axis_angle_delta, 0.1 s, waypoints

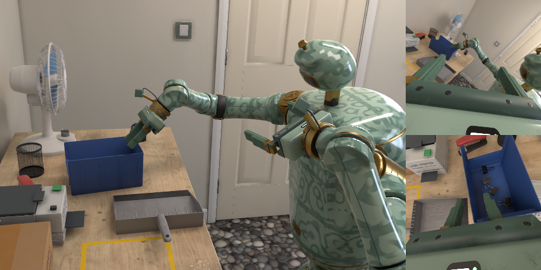R 630 -272 1014, 69 10 -72, 14 -99 0, 42. L 358 223 1259, 33 -94 -7, -86 -33 38, 110. Camera 689 1061 1585, -20 -90 -38, -98 20 4

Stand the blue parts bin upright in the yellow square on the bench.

right position: 0.8 0.4 -2.1; rotation: -0.30 -0.11 0.95 0.8
left position: -0.1 0.0 0.0
